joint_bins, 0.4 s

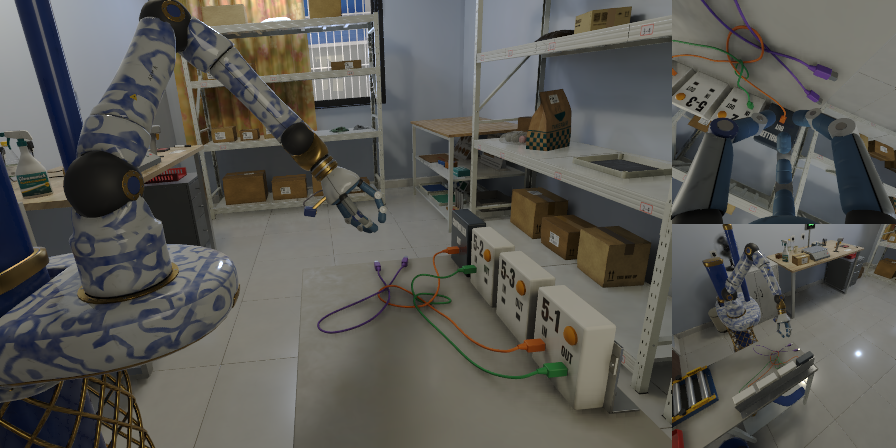R joints -75 36 -42 120 -44 16 8, 511 202 925, 60 -21 -77, 26 96 -6, 24, tips 0 -20 147, 17 10 146, -17 10 147. Torso joints 538. Base. Camera 409 -656 1224, 2 95 -32, 100 -5 -8

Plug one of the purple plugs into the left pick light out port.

187 130 174 84 205 177 136 42 128 128 128 128 128 128 128 128 128 128 128 128 128
